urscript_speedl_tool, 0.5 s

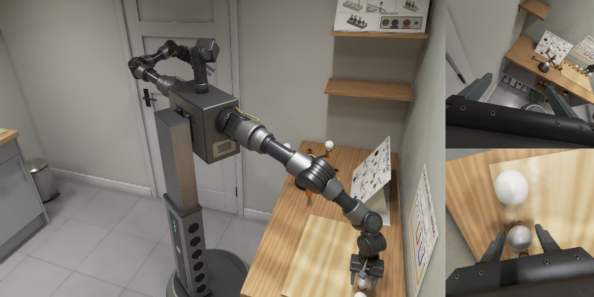R 470 1132 895, 0 100 0, -94 0 34, 63. L -108 666 2105, 81 56 -19, -14 -13 -98, 110. Base. Camera 1186, -3 50 87, 100 5 0

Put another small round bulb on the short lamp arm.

speedl(in_tool([-0.001, 0.000, 0.000, 0.00, 0.00, 0.00]), a=5) # right
rq_move(167) # right
speedl(in_tool([0.000, 0.000, 0.000, 0.00, 0.00, 0.00]), a=5) # left
rq_move(0) # left
set_base([0.000, 0.000, 0.000])
